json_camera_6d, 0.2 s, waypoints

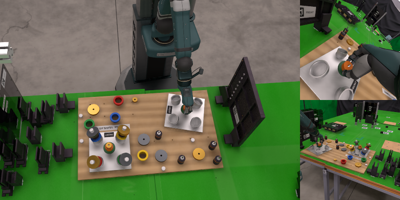R 180 34 1550, 3 48 88, 8 87 -48, 27, tips 15 24 124, 21 67 126, 4 66 125. Base. Camera 1448, 6 -48 -88
{"arm": {"position": [0.180, 0.034, 1.550], "rotation": [0.997, -0.081, 0.013, 0.077, 0.872, -0.484], "gripper": 0.027, "thumb": [0.015, 0.024, 0.124], "index": [0.021, 0.067, 0.126], "middle": [0.004, 0.066, 0.125]}, "base": [0.000, 0.000, 0.000]}

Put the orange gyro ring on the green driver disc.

{"arm": {"position": [0.180, 0.036, 1.553], "rotation": [0.996, -0.084, 0.022, 0.085, 0.871, -0.483], "gripper": 0.014, "thumb": [0.015, 0.025, 0.124], "index": [0.021, 0.066, 0.126], "middle": [0.004, 0.066, 0.125]}, "base": [0.001, 0.000, 0.000]}
